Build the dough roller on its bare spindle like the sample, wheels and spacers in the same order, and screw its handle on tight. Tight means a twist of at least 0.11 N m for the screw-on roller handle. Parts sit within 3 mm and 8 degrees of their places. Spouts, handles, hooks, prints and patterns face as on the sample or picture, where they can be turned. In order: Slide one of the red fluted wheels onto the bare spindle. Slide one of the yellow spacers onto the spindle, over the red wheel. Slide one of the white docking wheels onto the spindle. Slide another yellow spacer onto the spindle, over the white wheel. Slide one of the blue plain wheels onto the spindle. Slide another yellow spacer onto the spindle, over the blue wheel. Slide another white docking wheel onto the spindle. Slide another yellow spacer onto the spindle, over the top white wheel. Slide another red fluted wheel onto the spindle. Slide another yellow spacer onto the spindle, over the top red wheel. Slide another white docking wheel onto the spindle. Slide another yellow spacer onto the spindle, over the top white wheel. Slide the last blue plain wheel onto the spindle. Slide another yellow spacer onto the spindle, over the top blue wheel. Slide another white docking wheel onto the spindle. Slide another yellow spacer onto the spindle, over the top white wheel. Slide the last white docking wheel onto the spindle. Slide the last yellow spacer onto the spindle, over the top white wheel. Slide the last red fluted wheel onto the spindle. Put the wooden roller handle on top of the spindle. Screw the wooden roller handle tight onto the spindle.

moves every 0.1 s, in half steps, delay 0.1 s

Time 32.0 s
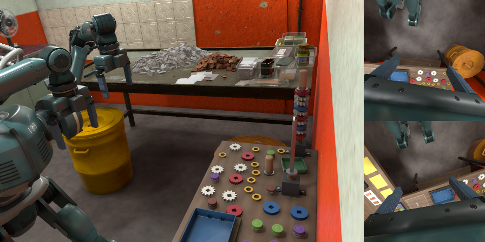C527 R419597434501600500549500587110e366557383 L437591495500600500549500587110e396556555

hold
B501501500
B503504501
B505508502
B508512503
B511515504
B514519505
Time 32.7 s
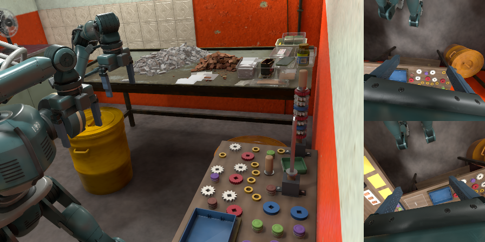C527 R424597437501600500548499588110e372557386 L441591498500600500548500588110e401556559

B516523506
B518526507
B519528507
B521530507
B523533508
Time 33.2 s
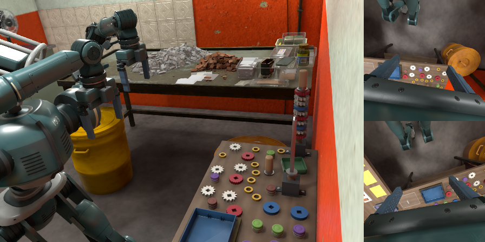C527 R440597446501600500546499589110e390557394 L455591508500600500546500589110e414556568

B524535509
B525536510
B526537510
B526538510
B526538509
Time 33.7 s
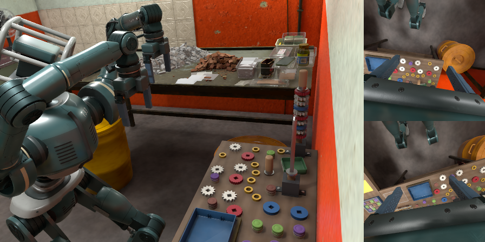C527 R462597461501600500543499590110e414557407 L475591523500600500543500591110e432556582

B527538509
B526537510
B525536510
B524535509
B523533508
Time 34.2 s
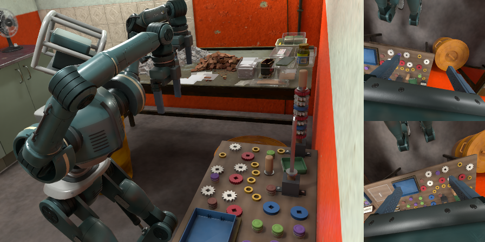C527 R484597477501600500539500592110e438557421 L496591539500600500539500592110e450556596

B522532508
B520529507
B518526507
B516523506
B514520505
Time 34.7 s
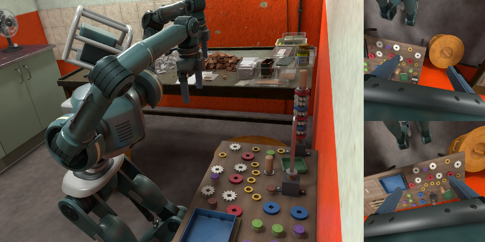C527 R502597490501600500537500593110e456557433 L511591552500600500537500593110e463556608

B512516504
B509512503
B506508502
B503505501
hold
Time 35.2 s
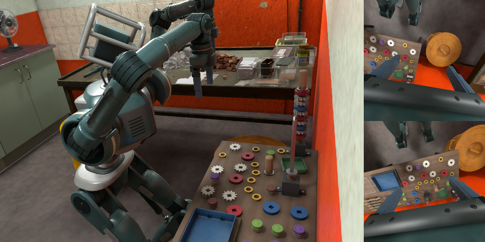C527 R509597496501600500535500593110e464557437 L518591558499600500535500594110e469556612

hold
hold
hold
hold
E495502
E474508
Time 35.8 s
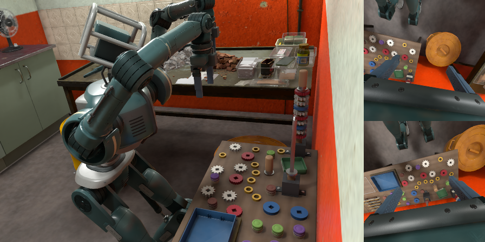C527 R509597496501600500535500593110e464557437 L518591558500600500535500594110e469556612

E442518
E410527
E391533
E391533
E410528
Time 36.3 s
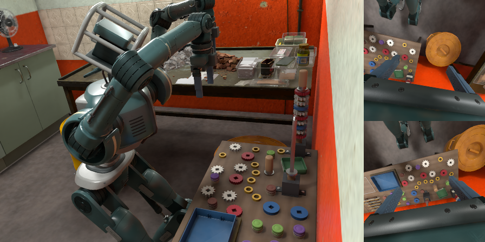C527 R509597496501600500535500593110e464557437 L518591558500600500535500594110e469556612

E443518
hold
hold
hold
hold
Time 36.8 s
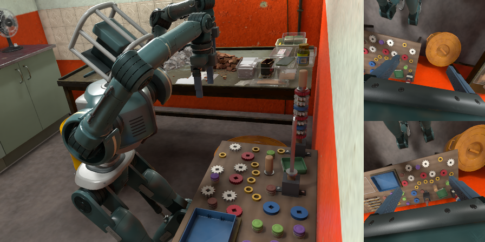C527 R509597496501600500535500593110e464557437 L518591558500600500535500594110e469556612

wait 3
L501500502500498500500
L502500506499494498500
L502500512497488497500
L503502518495482498500
L505502524495476498500
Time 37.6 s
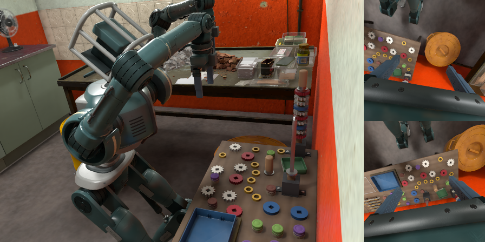C527 R509597496501600500535499593110e464557437 L519591561501600498527501596110e467557614

L506504528494470496500
L507506534492466495500
L508508538490462495500
L509510539488456496500
L507514540486452497500e483540534
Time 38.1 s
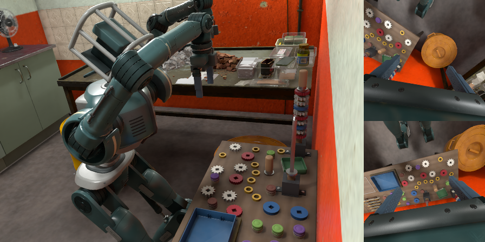C527 R509597496501600500535499594110e464557437 L521593570507599491493510599110e462564622

L508518542485448499500e485548538
L511524541481446501500e486548535
L512528538479446502500e488552535
L513530534480444503500e493558533
L514536527479442506500e499562530
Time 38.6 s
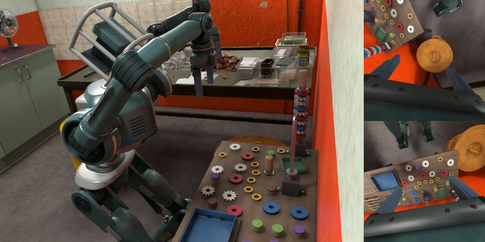C527 R509597496501600500535499593110e464557437 L523600581514597478445526579110e459579632

L515538518478444509500e504562526
L519540510476446511500e511562524
L522542500475446514500e519564521
L522540491475446514500e527566515
L524538480478450515500e532564511
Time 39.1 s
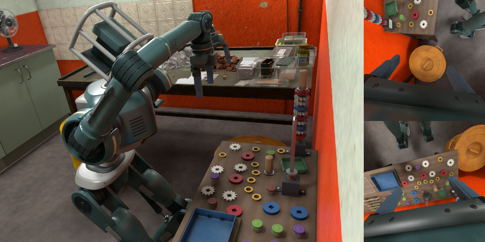C527 R509597496501600500535499594110e464557437 L529611583519592465411531533110e462596638

L525536469479452517500e538554505
L525532460479454519500e543548501
L525526454481456518500e550542496
L525520448485458516500e551534493
L523514442486460514500e554524490
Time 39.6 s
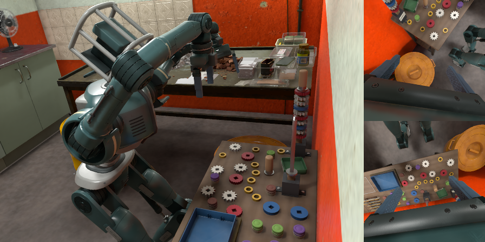C527 R509597496501600500535500594110e464557437 L535620572521588458402517487110e475609638

L519508439488462513500e554514486
L517504438490462512500e555506481
L515500439492462512500e552502478
L512496442493464509500e549494477
Re501498497 L509494445494466507500e541482478
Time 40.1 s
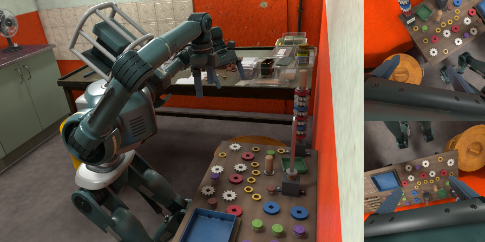C527 R509597496501600500535500594110e464556437 L540621555527587458412505453110e490610632

L507492450495466504500e534476478
L507488450494464502500e534468476
L505488457496468500500e528468478
L503488464496470500500e521464481
L504488471495472498500e516464481
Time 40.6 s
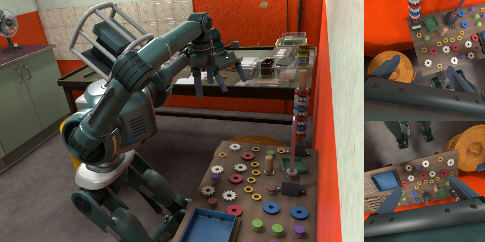C527 R509597496501600500535500593110e464557437 L542618542537586465430501428110e498602626

L503488475497472497500e513466484
L503490480497474497500e511466483
L504490483496478495500e504468488
L504490488496480495500e501472491
L501490491496482495500e501476491
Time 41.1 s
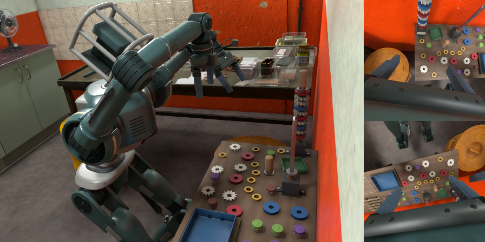C527 R509597496501600500535500593110e464557437 L543615537548583472449501414110e501593622

L502492493496486495500e498480494
L502494495497488497500e500484494
L501496497499490498500
L501498497499494498500
hold
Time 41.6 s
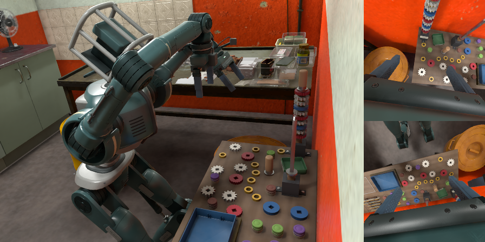C527 R509597496501600500535500593110e464557437 L543613536553581476458500409110e501589620

hold
R497502486501516504460
R492506469503536507460
R490510450506556510460
R488514436509572512465e468498446
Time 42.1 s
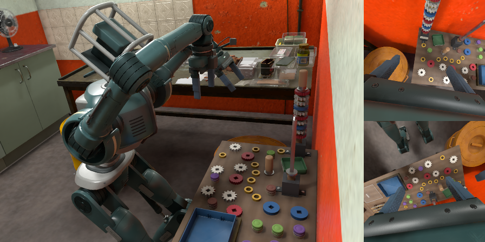C527 R508599490496600503558499582088e462557431 L543614536553581475458500409110e501589620

R487516426511584513500e455498434
R485516422515592511500e445502425
R485516422516594509500e436506422
R487516421517594506500e426510424
R487516421518594502500e416512427
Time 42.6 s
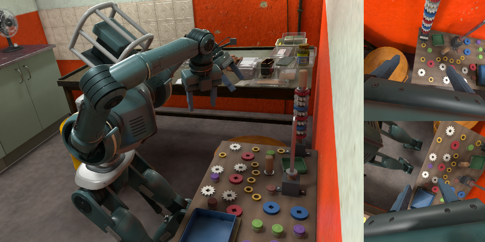C527 R504603468498598522600500510062e445558411 L543614536553581475458500409110e501589620

R489518421518594497500e408516434
R491518420518594495500e407528437
R490518418517594494500e414550432
R491518416515594490500e424568431 L500498500
R491516416512594487500e430572441
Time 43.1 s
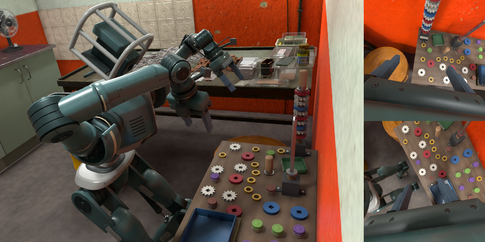C527 R501609443533591526563500422062e422570392 L543613536553581475458500409110e501589620

R491518416507594484500e436566456
R489518416504594483500e445562468
R488516419502588484500e457550478
R488514425501580485500e470532488
R492510441499564487500e486522492
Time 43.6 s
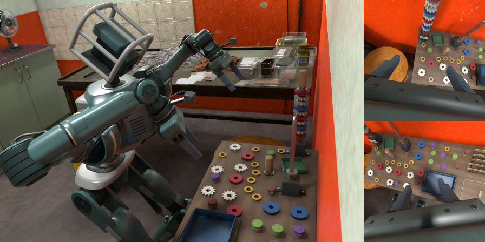C527 R499612423555583496492500400062e408585384 L543613536553581475458500409110e501589620

R493508460497544493500e498514494
R496506478499524496500
hold
hold
hold
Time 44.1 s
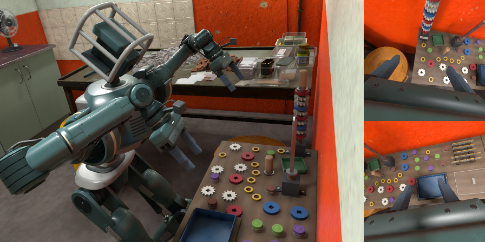C527 R498613417557581483471501404062e407587383 L543613536553581475458500409110e501589620

R510516515500496500500 L507522495500496500460
R519532533500492500500 L514546491499490498460e509500495
R528550551499486498500 L521568488499484496460e515500488
R533560564499480498500 L526582484499478496460e526502479
R538566571499474498500 L527592481499474496460e537500467
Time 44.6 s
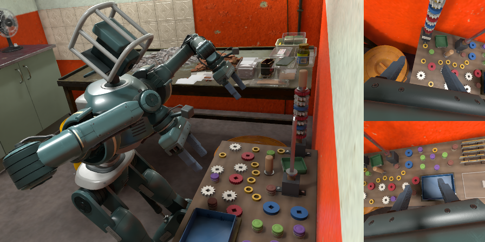C527 R504623428559580489481500402062e415584384 L547627533558580482469500405078e505589617

R541570574500472496500 L529596480498470494465e546500457
R540572577500470496500 L529598480498468494500e553502443
R540572577500468496500 L529598480498466494500e557506431
R542570576502466495500 L530596482498468494500e555516425
R542570576502466495500 L530598482498470494500e552528424
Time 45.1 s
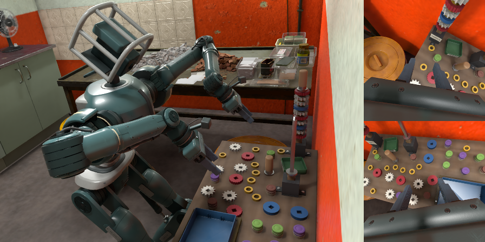C527 R515643449562578506510500401062e436583388 L555655528565576500499501400043e519591600

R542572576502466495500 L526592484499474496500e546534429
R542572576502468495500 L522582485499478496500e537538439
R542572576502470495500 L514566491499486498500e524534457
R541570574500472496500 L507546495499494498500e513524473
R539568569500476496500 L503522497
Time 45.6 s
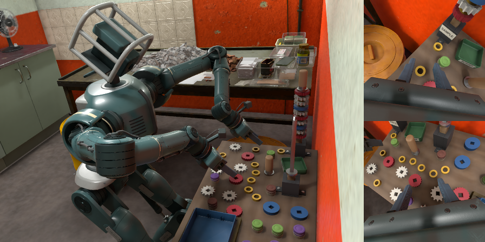C527 R527663470560576526539500408062e459593396 L560675525566574510516500401043e528600586

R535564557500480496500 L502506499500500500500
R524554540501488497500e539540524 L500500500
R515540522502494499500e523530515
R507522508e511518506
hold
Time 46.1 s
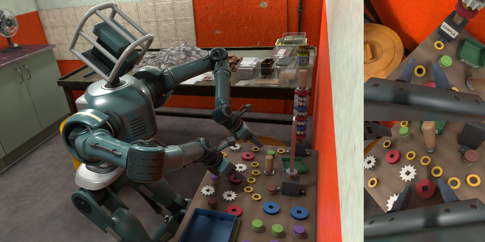C527 R532676480558575532548500412062e469602402 L560676525566574510516500401043e528600586

R500500500
R500500500
hold
R493494494499506498500
R484490487499512498500
R478490481500516500500
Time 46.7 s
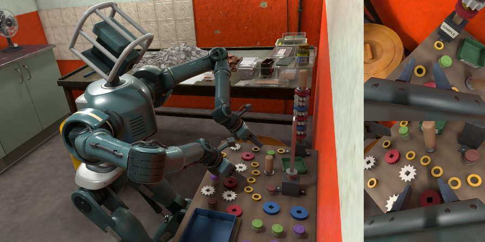C527 R531675479560574530546500411062e468603400 L560676525566574510516500401043e528600585

R479492480500520500500
R484504487500518500500
R493514492500512500500
R497510497
hold
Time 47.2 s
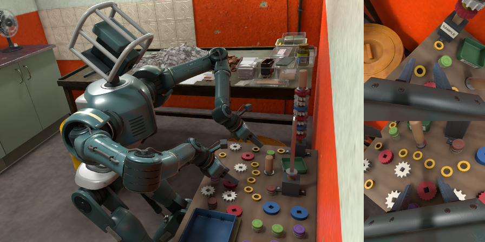C527 R527676475563574522532500405062e466607398 L560676525566574510516500401043e528600585

hold
hold
R503504501e504494505
R503508501
R503510501
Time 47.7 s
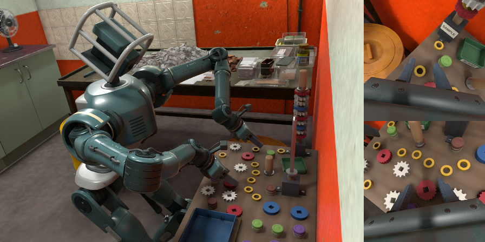C527 R528677476563574522533500405062e467606399 L560676525566574510516500401043e528600586

R502512499
R500512500
R498512501
R500512500
R500512500
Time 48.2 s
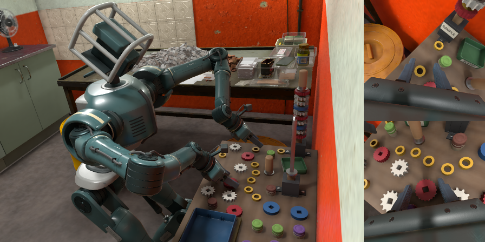C527 R528680476564574522533500405062e467609399 L560676525566574510516500401043e528600586

R500512500
R500510500
R500500500
hold
hold
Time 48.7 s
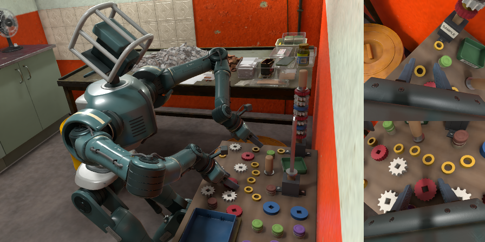C527 R528681476564574522533500405062e467610399 L560676525566574510516500401043e528600586

hold
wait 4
R500498500500500500483
hold
hold
hold
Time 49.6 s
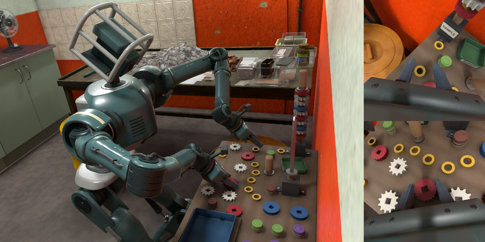C527 R528681476563574522533500405049e467610399 L560676525566574510516500401043e528600586

hold
R500500500500500500495
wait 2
R500482500
R502462499
R507442497498506501500
R517424494498512501500e499444509
R525414493500518500500e499434513
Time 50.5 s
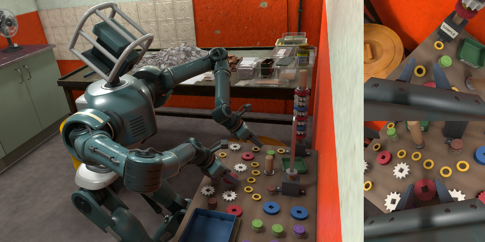C527 R529671475564574520530500404049e466602399 L560676525566574510516500401043e528600586

R532408490500524500500e501440519
R536408488498526501500e503444525
R538408488500528500500e503444529
R538406488500532500500e504446533
R538406488500532500500e507452536
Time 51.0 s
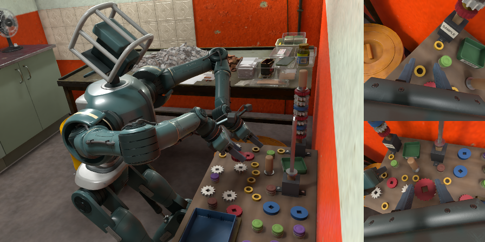C527 R538646472567575504506500400049e467586406 L560676525566574510516500401043e528600586

R538408488499532498500e508454538
R540408487497532499500e508454544
R540408487498532501500e509458546
R541408489500530500500e510464548
R544412487499528498500e510468550
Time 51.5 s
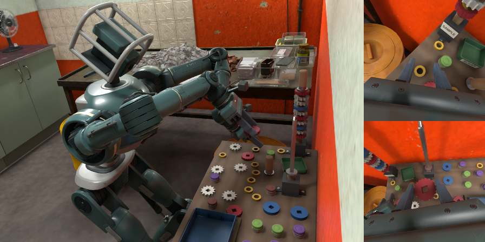C527 R548620469564575484475500403049e469574418 L560676525566574510516500401043e528600586

R550418485499526498500
R559434482499522498500
R565456479499518498500
R559480482
R544494487
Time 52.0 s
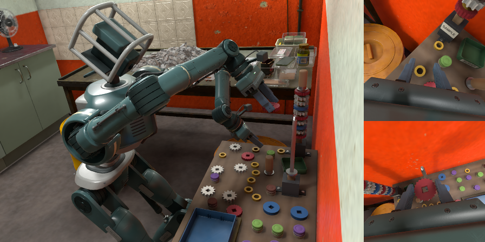C527 R563603464559575471456500410049e475572432 L560676525566574510516500401043e528600586

R525500493
hold
hold
hold
R515502490
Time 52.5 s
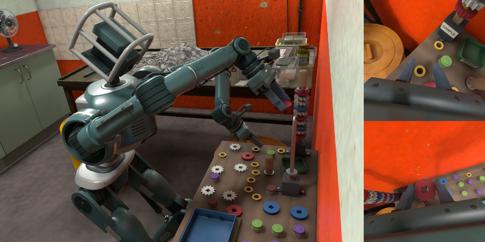C527 R567603463560575471456500410049e476573433 L560676525566574510516500401043e528600586

R531502482
R538504477
R536504477499502498500
R521506488
R507508497
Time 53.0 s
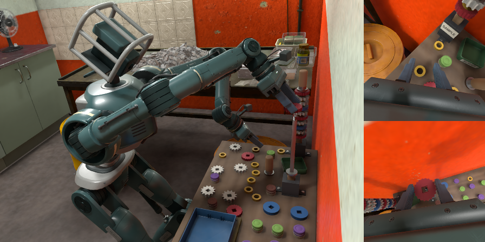C527 R575604458559575470455500411049e479577436 L560676525566574510516500401043e528600586

R500516500
R499524498
R499528498
R498534501
R498548501
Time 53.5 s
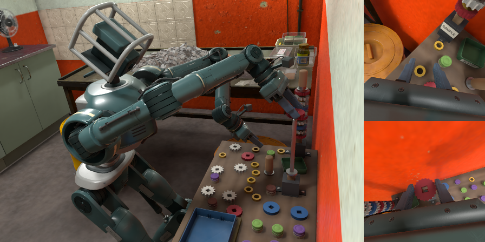C527 R576610458560574470455500411049e480579434 L560676525566574510516500401043e528600586

R500564500
R500580500
R500588500
R499594498
R497596499
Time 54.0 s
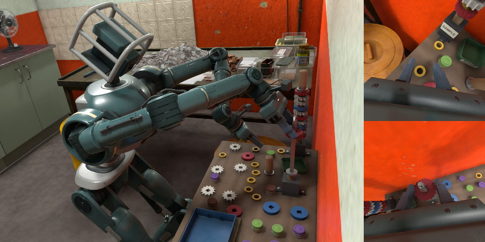C527 R576630458560574470455500411049e482587430 L560676525566574510516500401043e528600586

R498596501501500502500e509534496
R498590501
R498574501
R500554500
R500532500
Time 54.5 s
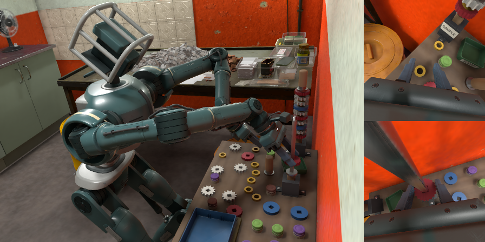C527 R576653458559575470455500411049e485596429 L560676525566574510516500401043e528600586

R500516500
R500506500
R500502500
hold
hold
hold
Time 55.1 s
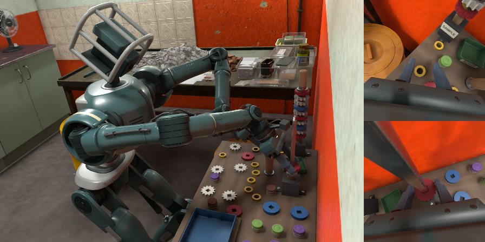C527 R576657458559575470455500411049e485597429 L560676525566574510516500401043e528600586

R500504500
R500508500
R499512498
R499512498
R500512500
R500510500
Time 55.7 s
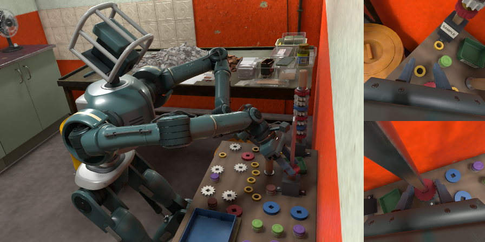C527 R576659458560575470455500411049e486599429 L560676525566574510516500401043e528600586

R500510500
R499514498
R500500500
hold
hold
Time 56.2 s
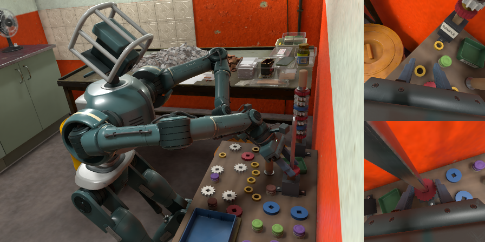C527 R576660458560575470455500411049e486599429 L560676525566574510516500401043e528600586

hold
hold
hold
R499500498500500500514
hold
hold
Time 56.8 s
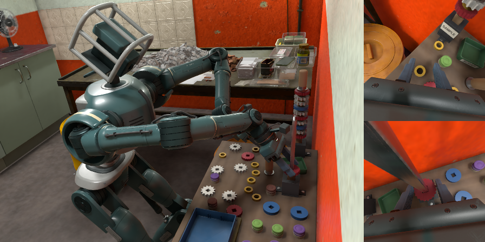C527 R576660458559575470455500411061e486599429 L560676525566574510516500401043e528600586

R500500500
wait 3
L497502503
L493504505
L492506507
L492506507
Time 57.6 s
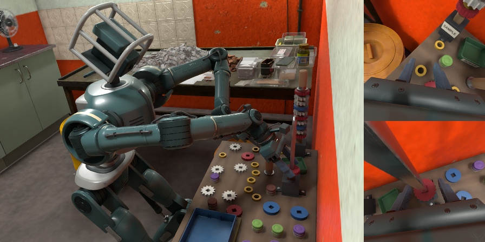C527 R576660458559575470455500411063e486599429 L559677525566574510516500401043e528601586

L495508504
L498510501
L500512500
L500512500
L502512499
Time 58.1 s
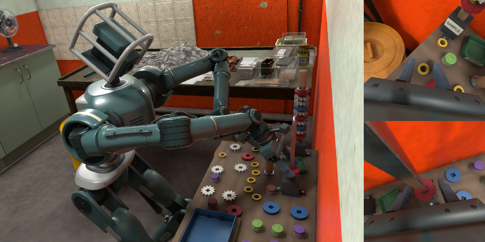C527 R576660458559575470455500411063e486599429 L558679526566574511516500401043e528602586

L502510499
L500510500
L500512500
L500512500
L500512500
